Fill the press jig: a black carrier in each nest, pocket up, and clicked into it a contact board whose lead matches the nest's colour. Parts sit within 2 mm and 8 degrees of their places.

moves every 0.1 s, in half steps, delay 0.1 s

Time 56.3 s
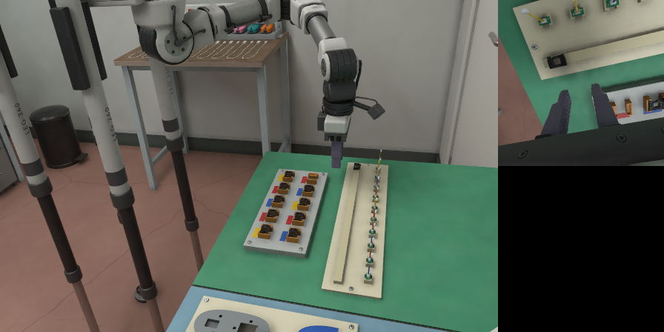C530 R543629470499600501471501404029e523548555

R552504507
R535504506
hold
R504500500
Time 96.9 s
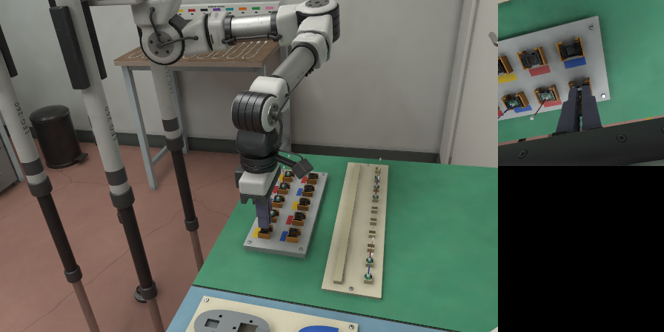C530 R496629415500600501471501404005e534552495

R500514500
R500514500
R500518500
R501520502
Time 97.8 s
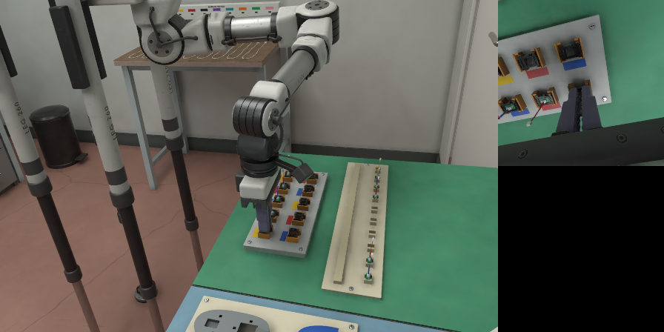C530 R496630415500600501471501404005e534553495

R500502500500500500513
R500500500
hold
hold
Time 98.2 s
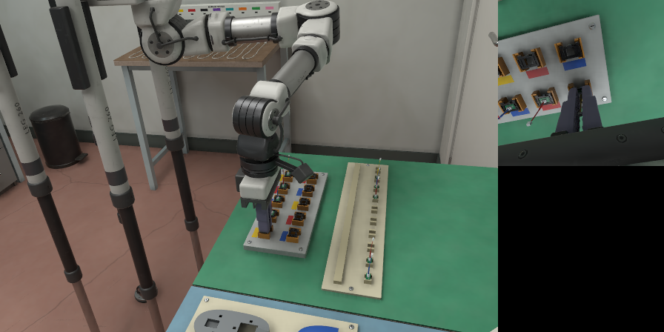C530 R496630415500600501471501404013e534553495

R502498499
R506486499
R516468496
R529442491
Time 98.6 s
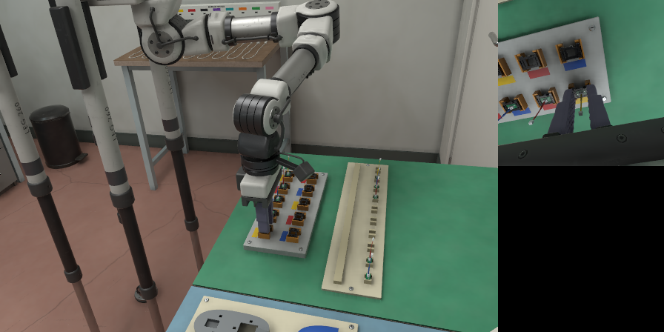C530 R497629415500600501471501404018e534553495

R542426481
R560440460
R577468436
R585494423
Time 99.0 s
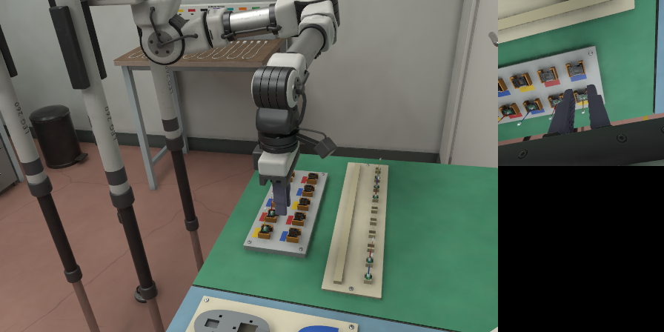C530 R507616409500600501471501404018e533547496

R588506419
R588510419
R586510420
R576510430
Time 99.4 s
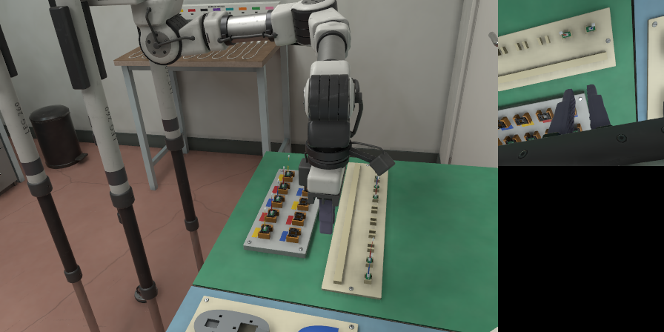C530 R525617394500600501471501404018e531549485

R562510443
R546506459
R530504472
hold
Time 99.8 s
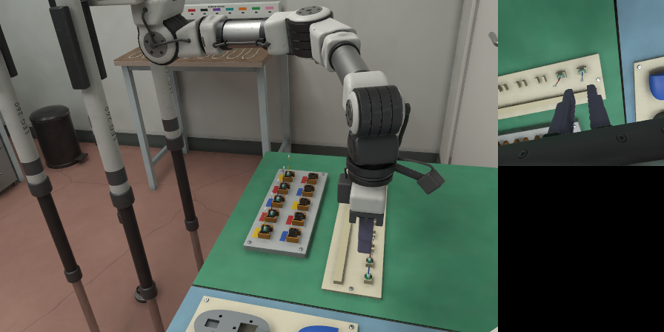C530 R537619383500600501471501404018e527552473

R504502495
hold
hold
R500508500
R500518500
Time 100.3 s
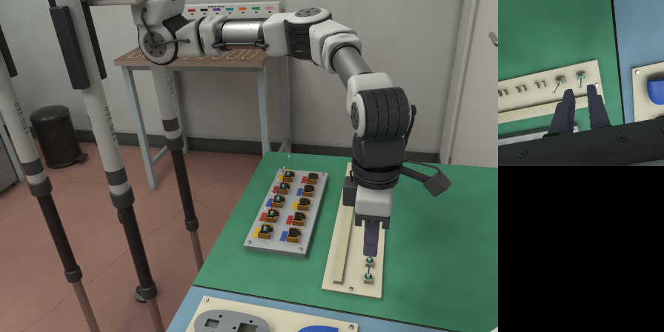C530 R538619382500600501471501404018e526552471

R500534500
R500542500
R500544500
R500540500
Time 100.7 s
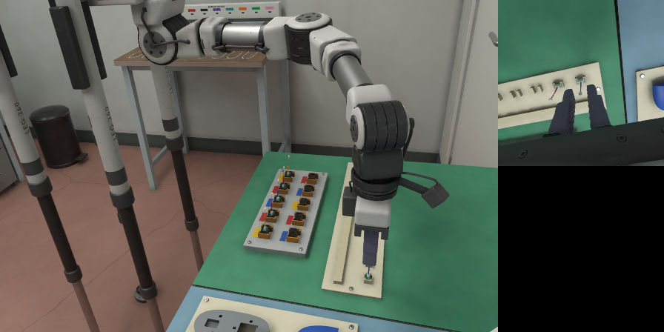C530 R538625382500600501471501404018e526555471

R500534500
R500526500
R500518500
R501512502
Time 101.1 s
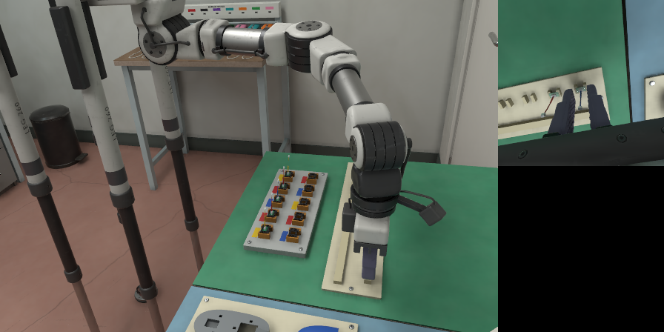C530 R538632382500600501471501404018e526559470

R501506502
hold
hold
R500500500500500500482
hold
